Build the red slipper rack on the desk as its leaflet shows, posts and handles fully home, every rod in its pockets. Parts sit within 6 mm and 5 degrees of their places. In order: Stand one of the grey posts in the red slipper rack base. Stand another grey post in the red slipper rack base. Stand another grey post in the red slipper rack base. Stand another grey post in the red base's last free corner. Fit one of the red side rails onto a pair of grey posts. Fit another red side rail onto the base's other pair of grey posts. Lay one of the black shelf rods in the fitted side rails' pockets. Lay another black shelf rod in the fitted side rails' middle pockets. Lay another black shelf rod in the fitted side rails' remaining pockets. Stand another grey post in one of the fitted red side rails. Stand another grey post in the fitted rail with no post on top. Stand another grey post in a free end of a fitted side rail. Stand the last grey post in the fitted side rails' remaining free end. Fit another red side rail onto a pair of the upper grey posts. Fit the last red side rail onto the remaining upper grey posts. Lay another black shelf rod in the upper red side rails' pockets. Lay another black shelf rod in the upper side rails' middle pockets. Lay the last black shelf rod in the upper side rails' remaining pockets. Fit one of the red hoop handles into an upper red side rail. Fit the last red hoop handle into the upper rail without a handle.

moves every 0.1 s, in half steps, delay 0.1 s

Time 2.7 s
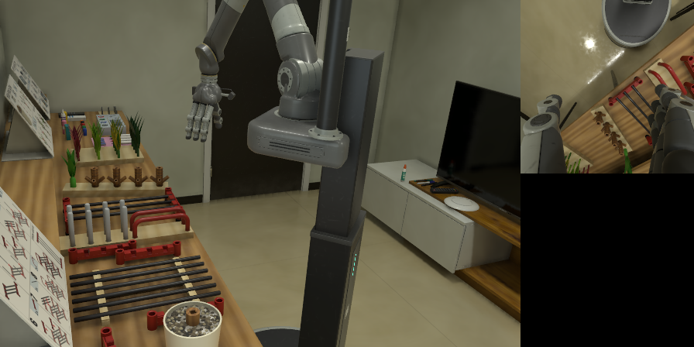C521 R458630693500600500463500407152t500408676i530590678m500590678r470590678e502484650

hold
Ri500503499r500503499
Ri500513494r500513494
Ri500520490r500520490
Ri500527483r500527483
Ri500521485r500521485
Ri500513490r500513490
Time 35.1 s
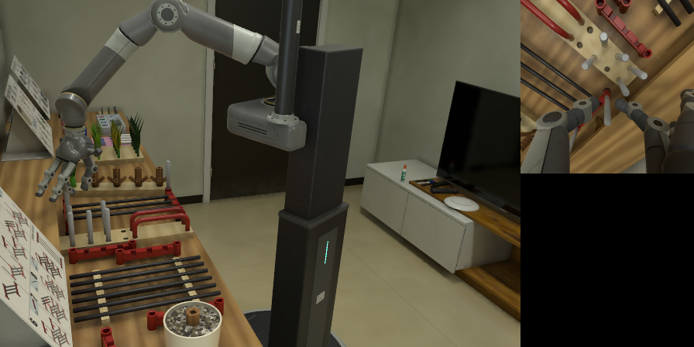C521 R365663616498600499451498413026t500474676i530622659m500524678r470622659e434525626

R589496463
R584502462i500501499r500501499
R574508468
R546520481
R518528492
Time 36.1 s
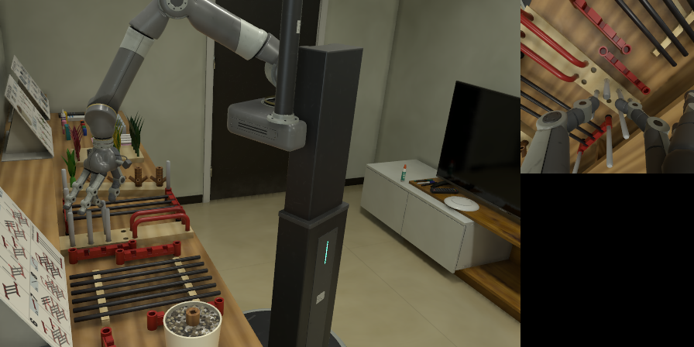C521 R388667606500600500451500413026t500474676i530624657m500524678r470624657e440515618

R500538500e486530490
R501544502
R500538500500500500500
R501522502
R501508502
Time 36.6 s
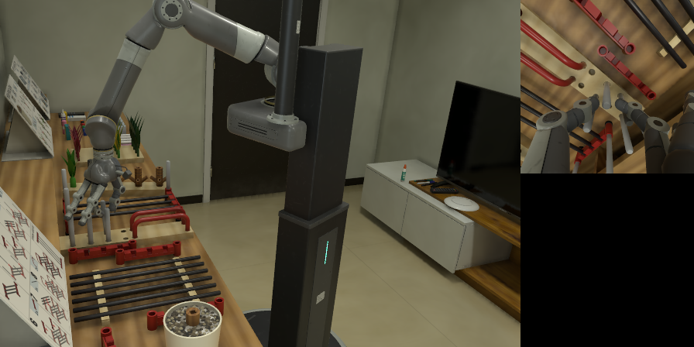C521 R388676606500600500451500413026t500474676i530625657m500524678r470625657e437521617

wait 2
Rt500504500m500496500
Rm500495500
Rt500504500m500495500
Rt500504500m500495500
Rt500504500m500495500
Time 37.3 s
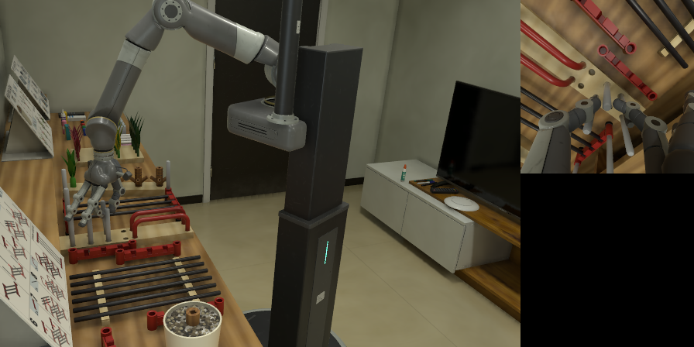C521 R388676606500600500451500413019t500478676i530625657m500520678r470625657e437522617

Rt500504500m500495500
Rt500499500m500499499
Rt500503499i500498502m500493497r500498502
Rt500507497i500493506m500487495r500493506
Rt500511496i500493506m500484494r500493506
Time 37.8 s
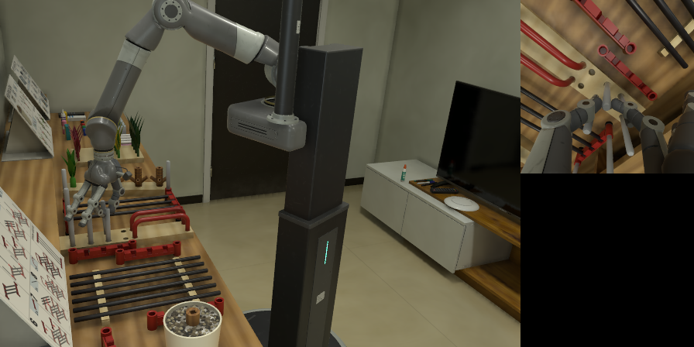C521 R388676606500600500451500413013t500480676i530624658m500515678r470624658e437522617

R500494500i500492506m500486494r500492506
R500472500i500492506m500486494r500492506
R503446501i500492506r500492506
R510420511i500492505r500492505
R523410524i500492505r500492505
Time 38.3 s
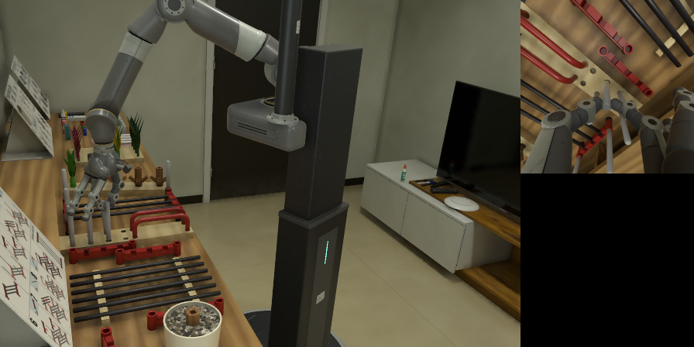C521 R388668606500600500451500413011t500481675i530611668m500515678r470611668e439517617

R543426547i500492505r500492505
R561450564i500492505r500492505
R568474574i500493504r500493504
R572488578
R575496581
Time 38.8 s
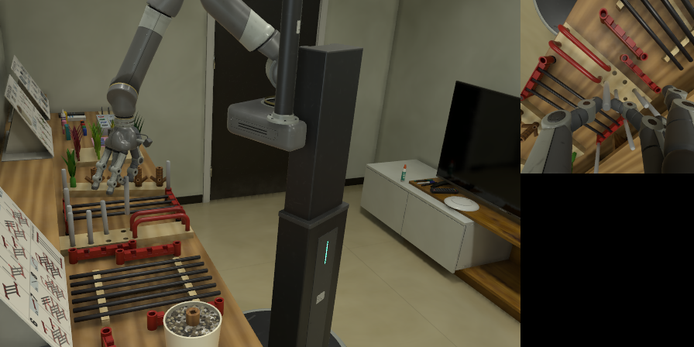C521 R402653622499600500451499413011t500481675i530599675m500515678r470599675e450499627

R575496581
R575494581
R574494579
R574494579
R573496577
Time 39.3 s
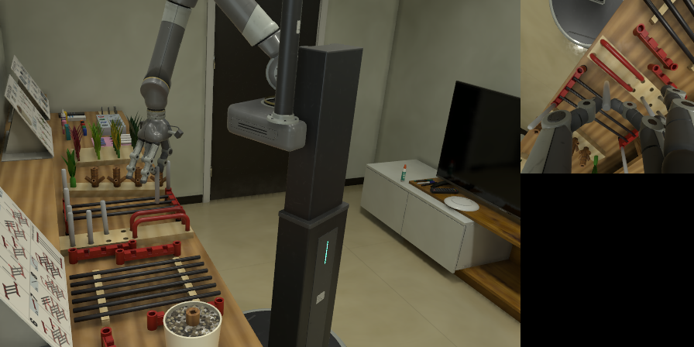C521 R422652644499600499451499413011t500481675i530598675m500515678r470598675e458491642

R568510573
R559526565
R536538541
R513540515
R503526501
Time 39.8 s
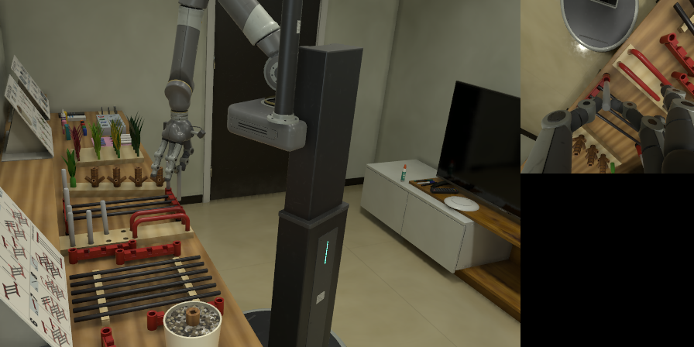C521 R437658660500600499451499413011t500481675i530598675m500515678r470598675e460491656

hold
hold
hold
R499512498
R499526498
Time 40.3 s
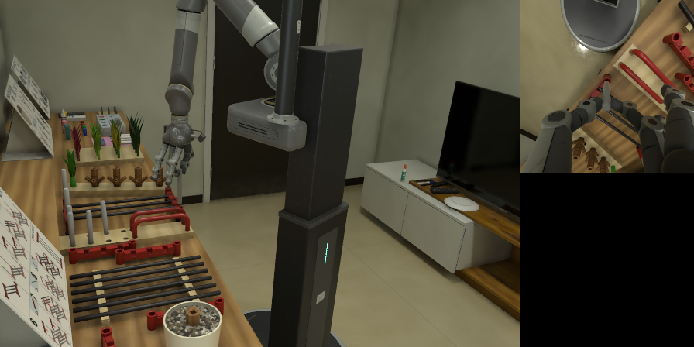C521 R437660660500600500451500413011t500481675i530598675m500515678r470598675e457494656

R500528500
R500524500
R502526499
R500526500
R500516500
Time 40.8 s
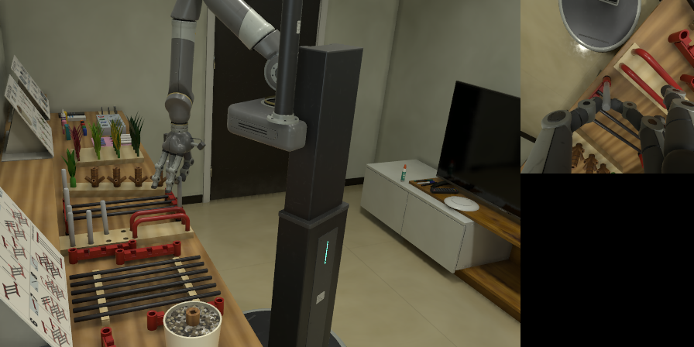C521 R437668659500600500451500413011t500481675i530598675m500515678r470598675e452500656

hold
hold
hold
Ri500498500m500490496r500498500
Rt500499502i500498501m500498501r500498501
Rt500472508i500497501m500527507r500497501
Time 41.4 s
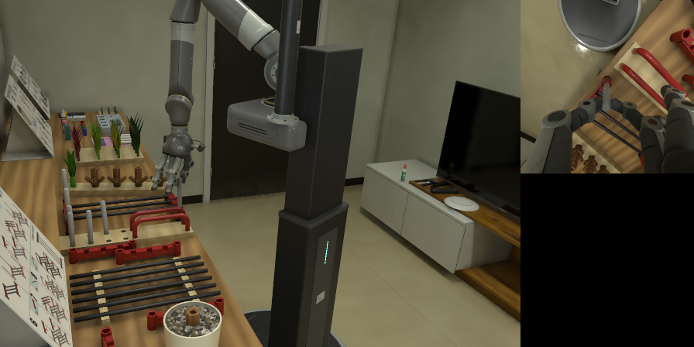C521 R437669659500600500451500413011t500481675i530597675m500515677r470597675e451502656

Rt500446507i500495502m500547507r500495502
Rt500435498i500494502m500565499r500494502
Rt500451493m500540497
Rt500474493m500525495
Rt500488496m500515495
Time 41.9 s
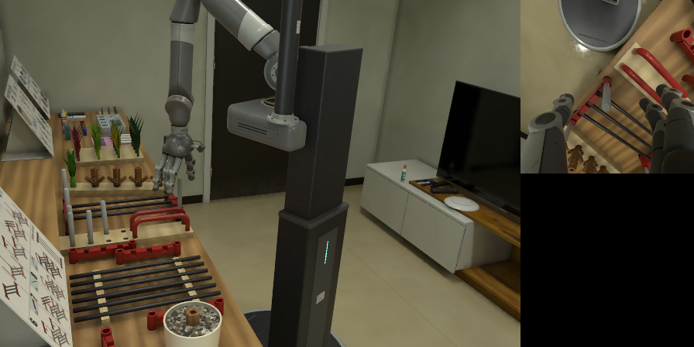C521 R437669659500600500451500413132t500420680i530591678m500576683r470591678e450502656

Rt500494498
R500498500t500498498i500497500m500503498r500497500
R500484500498498501500t500508499i500488500m500490499r500488500
R501464496498496501500t500510499i500488500m500488500r500488500
R505442482497492499500t500510500i500489500m500489500r500489500
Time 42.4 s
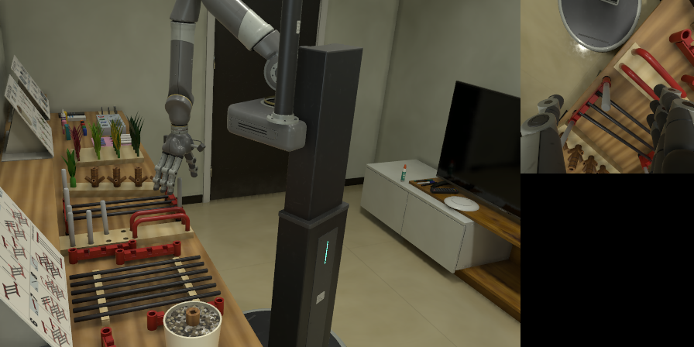C521 R437668659500600499452499412149t500412677i530585678m500585678r470585678e452501657

R508428460497488499500t500509500i500488500m500489500r500488500
R511444431496486499500t500507500i500488500m500489500r500488500e540450460
R516474407495484497500t500506500i500488500m500489500r500488500
R517498396494484496500t500507499i500488500m500489500r500488500
R517514396493484498500t500508499i500488500m500489500r500488500
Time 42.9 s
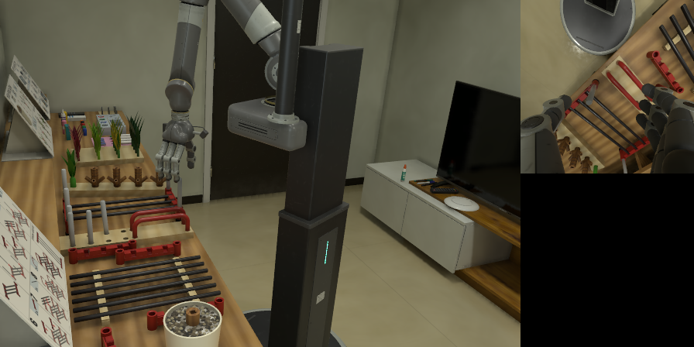C521 R440654645500600496462497408117t500426677i530565678m500566678r470565678e461488649

R520520395493482498500t500509499i500488500m500489500r500488500
R520520395493482498500t500509500i500488500m500488500r500488500
R518520395494482500500t500510500i500488500m500488500r500488500
R517520396492480501500t500511500i500488500m500488500r500488500
R519518397491480499500t500511500i500488500m500488500r500488500
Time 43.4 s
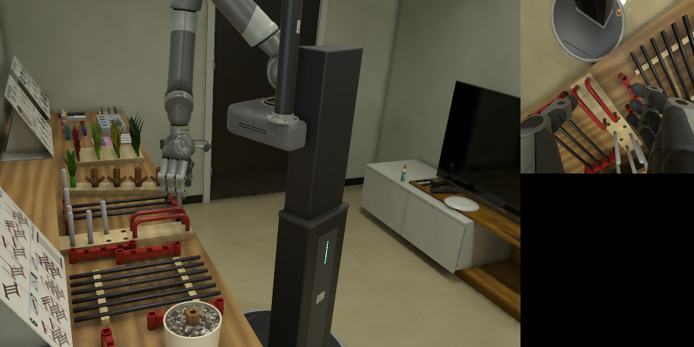C521 R445659616503600492478493403087t500438676i530547678m500548678r470547678e456492632

R519518397491482499500t500511500i500488500m500488500r500488500
R517520396492480501500t500512500i500488500m500488500r500488500
R518520395492480501500t500512500i500495500m500489500r500495500
R519518397492480501500t500512500i500495500m500494500r500495500
R519518397492480501500t500512500i500496500m500496500r500496500
